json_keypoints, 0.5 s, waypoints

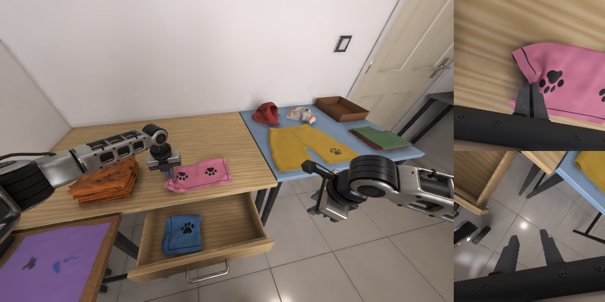R 350 -259 913, 26 0 -96, 83 -51 23, 36. L 518 229 835, 0 0 -100, 25 -97 0, 3. Base. Head 0 42. Camera 124 0 1329, 74 0 -67, 0 -100 0
{"right": {"points": [318.4, -258.9, 1028.9, 326.8, -244.2, 906.8, 373.2, -272.8, 919.4]}, "left": {"points": [518.3, 229.3, 954.7, 521.2, 218.2, 834.8, 515.5, 240.0, 834.7]}, "base": [0.0, 0.0, 0.000], "head": [-0.001, 0.732]}

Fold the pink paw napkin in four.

{"right": {"points": [318.4, -258.8, 1028.8, 326.8, -244.2, 906.8, 373.2, -272.7, 919.3]}, "left": {"points": [519.4, 215.7, 964.4, 523.0, 208.8, 844.2, 518.0, 228.1, 844.6]}, "head": [-0.003, 0.732]}
